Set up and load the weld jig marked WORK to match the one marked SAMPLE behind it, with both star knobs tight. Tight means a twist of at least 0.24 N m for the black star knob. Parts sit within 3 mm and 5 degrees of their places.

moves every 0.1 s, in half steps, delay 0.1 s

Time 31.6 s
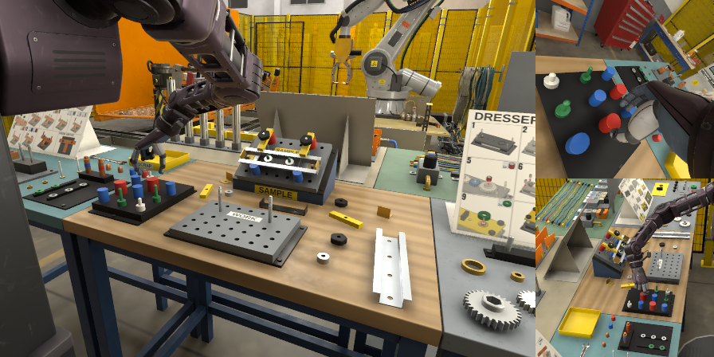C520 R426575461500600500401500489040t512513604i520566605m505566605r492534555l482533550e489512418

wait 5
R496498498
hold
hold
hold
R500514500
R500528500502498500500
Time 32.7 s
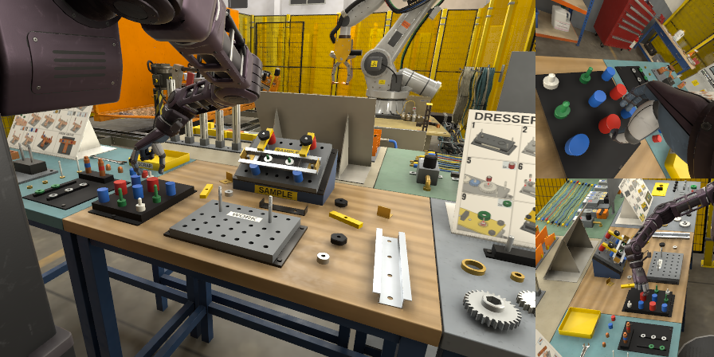C520 R425575461500600500401500489041t512512604i520566605m505566605r492534555l482533550e489512418

R500536500
R500532500
R500522498
R500514498
hold
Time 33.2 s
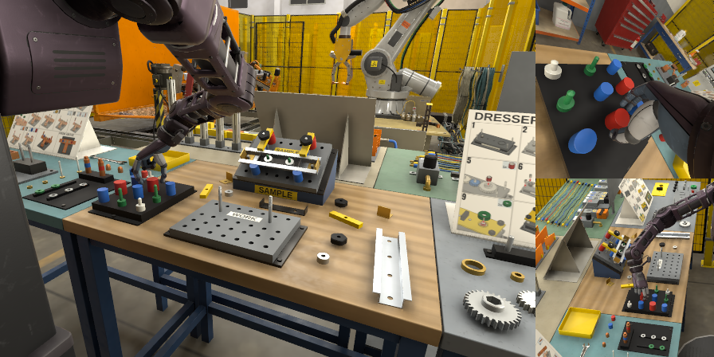C520 R426582462500600500401500489041t512512604i520566605m505566605r492534555l482533550e486516417

hold
hold
Rt500505500i500496500m500495500
hold
Rt500505500i500495500m500495500
Rt500504500i500496500m500495500
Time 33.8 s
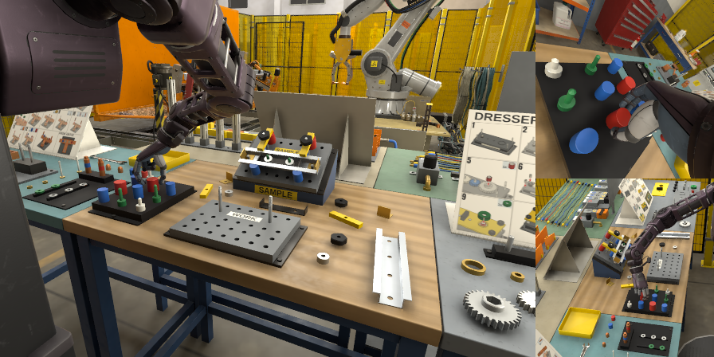C520 R426582461500600500401500489033t512516604i520563605m505562605r492534555l482533550e486516417

Rt500504500i500496500m500495500
Rt500499500i500496500m500495500
Ri500496500m500495500
Ri500496500m499500500
Ri500496500m500501500
Rt500501500i501500500m500499500
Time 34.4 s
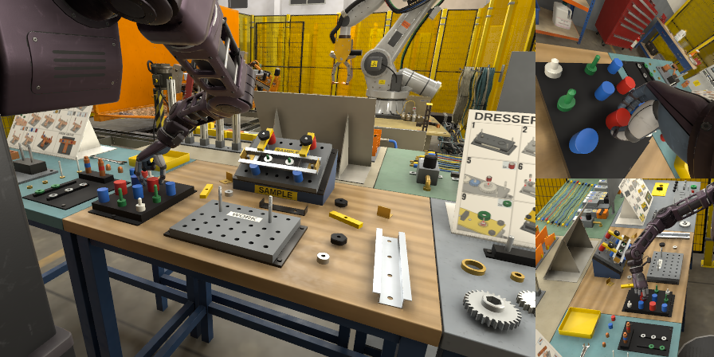C520 R426582461500600500401500489027t512516604i520556605m505556605r492534555l482533550e486516417

Rt501507499i500498499m500496499l500500499
Rt501511498i499497499m500494498r500500497l500500498
R498496500t501509498
R498478498t501509498i499496499m500495498l501500498
R500456498t501511498i500495499m500494498r500500498l501500498
R512430493r500500498e542476500
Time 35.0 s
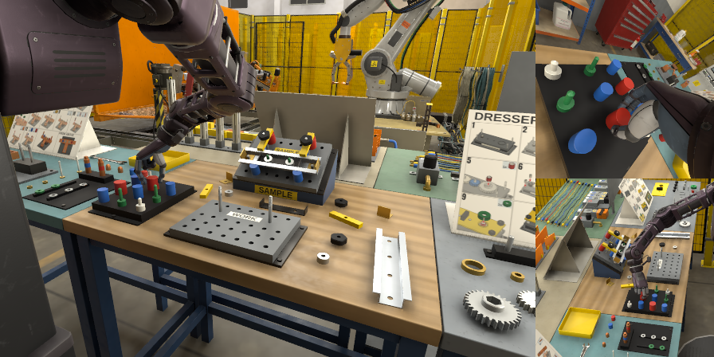C520 R426580462500600501401500489024t513519604i520556605m505555605r492534553l483533548e486516417

R529414486t500512497i499494498m500493497r500500498l500500498e562470495
R557420473t500514497i499493498m499492497r500500498l500500498e585468483
R582440461t500515496r500500498e599470470
R598466452498500502500r500500498l500500498e600480456
R603484450m500492497r500501498l500501498e595488447
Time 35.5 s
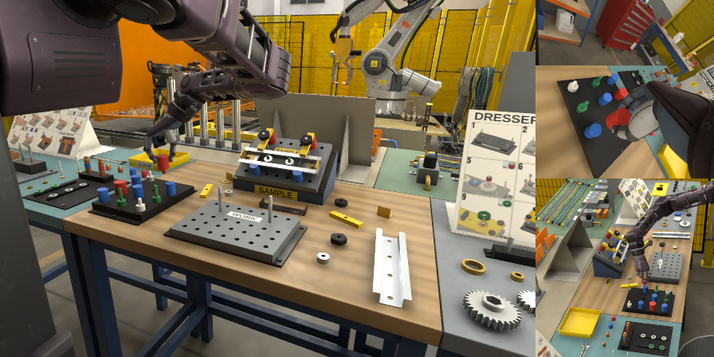C520 R438564456500600501401500489023t512519604i520555605m505555605r492534550l482533545e502509414

R605500450e587496439
R605508452e578500434
R603514452e572498430
R603516450r500501499l500501500e564498430
R603516450498500500500e558498429
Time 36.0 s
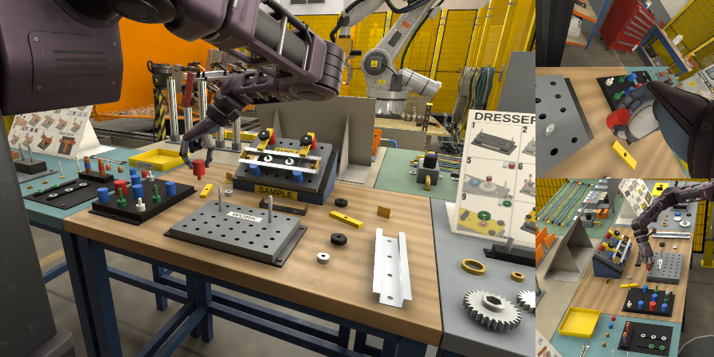C520 R464565445499600501401499489023t512519604i520555605m505555605r492535548l482534543e523507399

R603514452e552496427
R603514452e548488429
R603514452500500500500e542484434
R603514452e536484436
R600514454e529490440
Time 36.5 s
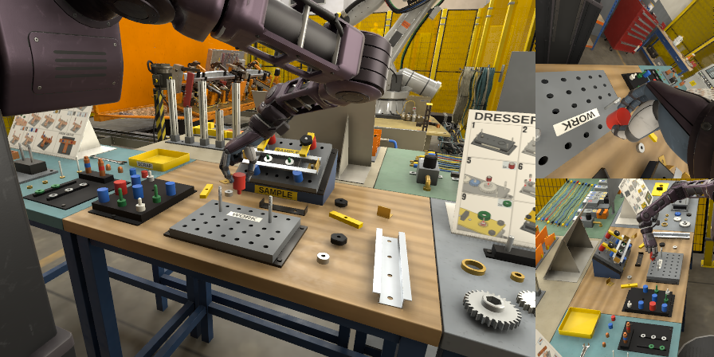C520 R490569433499600501401499489023t512519604i520555605m505555605r492535547l482535543e536505382

R590516459498500500500e521494449
R576518464e514500461
R553522475500500500500e507504478
R529524484e501508490
R512520493e498508500
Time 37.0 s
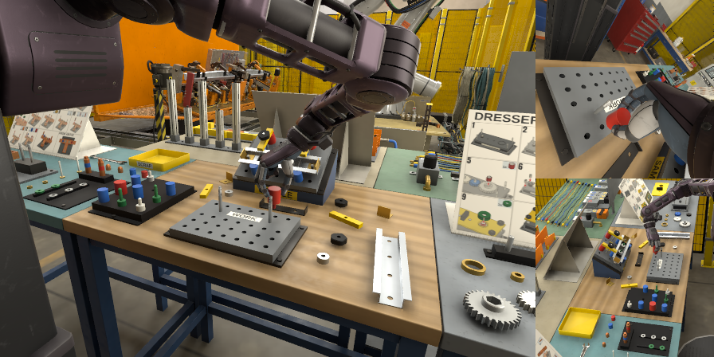C520 R509574424498600500401498489023t512519604i520555605m505555605r492535547l482535543e541504370

R502514498e498504502
hold
hold
hold
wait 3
R496498500500500502500
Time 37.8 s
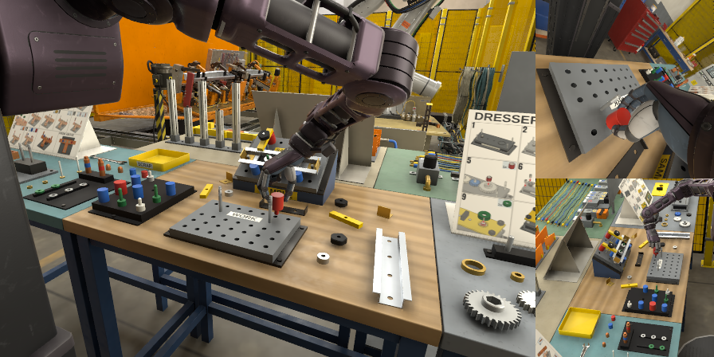C520 R510576424498600500401498489023t512519604i520555605m505555605r492535547l482535543e540505370

R494500500
hold
R496500500
R498502498
R498506498
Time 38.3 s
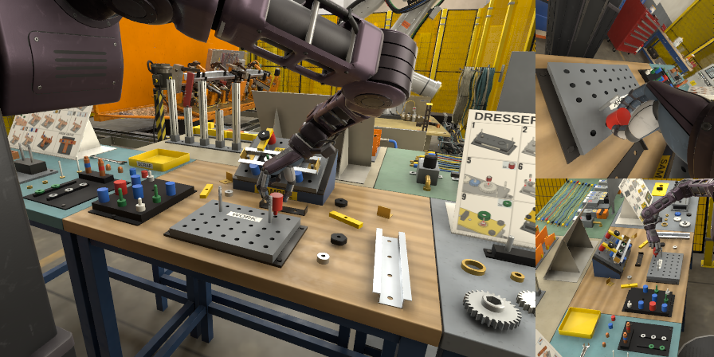C520 R509577424497600500401497489023t512519604i520555605m505555605r492535547l482535543e540506370

R498506498
R498506500
R498506500
R498506500
R498506498
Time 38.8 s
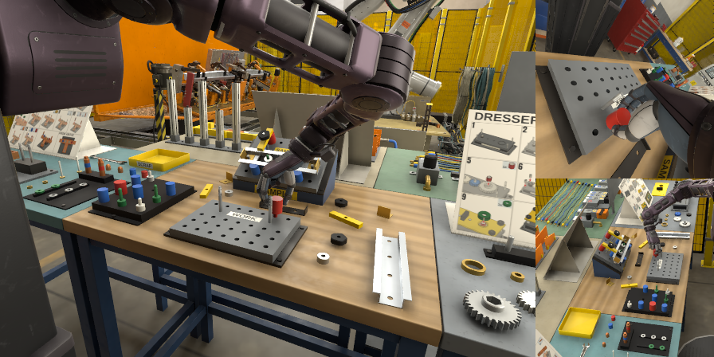C520 R509579424497600500401497489023t512519604i520555605m505555605r492535547l482535543e540507371

R498506498
R498508500
R498508500
R498508500
R498506498500500500500
